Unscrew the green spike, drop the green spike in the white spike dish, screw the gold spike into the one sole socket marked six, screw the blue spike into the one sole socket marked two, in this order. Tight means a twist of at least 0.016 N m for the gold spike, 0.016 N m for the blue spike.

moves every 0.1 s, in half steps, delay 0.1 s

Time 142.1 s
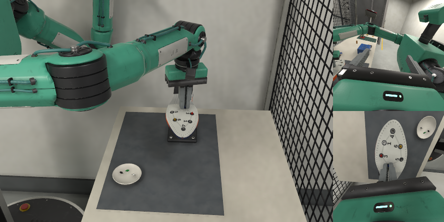C534 R517632455497600497403496477005e465566382 L440553507482507402402490517110e431639566

hold
R497500499499530498500
R497500499498574496500e500496504
R497500499498604496500
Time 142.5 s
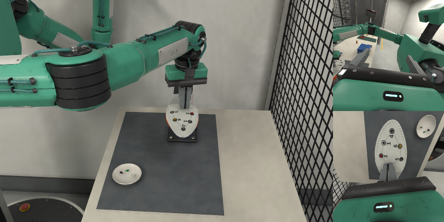C534 R517632455497600497400497492005e465566382 L440553507482507402402490517110e430639566

R496500497498612496500e500492504
R496500497497616495500
R496500497495616496500e501494511
R496500497496614497500
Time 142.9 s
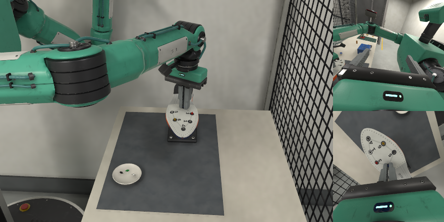C534 R517632455498600497426500567005e464564382 L440553507482507402402490517110e430639566

R496500497498612496500e501490511
R496500497497612495500
R496500497497614495500
R497500499498614496500e500492509
